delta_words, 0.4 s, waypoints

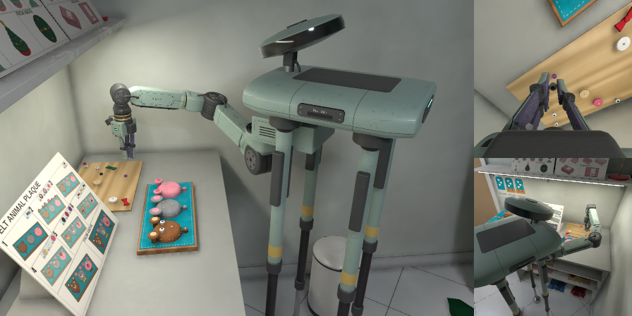R -428 637 1376, -1 100 1, -45 0 -89, 13. Base. Camera 752, 0 43 90, 100 -1 0

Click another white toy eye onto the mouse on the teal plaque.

R right 88 down 1 near 127 ccw 22 tipright 1 close 7 B500500500
